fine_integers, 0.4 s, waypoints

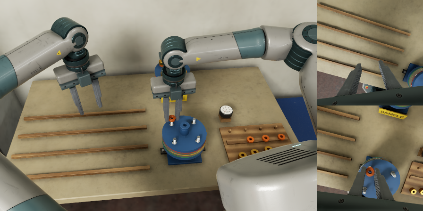R 554 37 997, 0 0 -100, 2 -100 0, 25. L 585 297 1062, 0 0 -100, 36 -93 0, 50. Camera -33 176 1688, 68 -11 -73, -17 -99 -1
55432,3718,99733,31409,238,1,2489,58546,29683,106245,30876,5682,-20,4968

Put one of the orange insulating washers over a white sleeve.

55470,3754,99321,31414,235,1,1705,58536,29728,106241,30880,5684,-23,5022
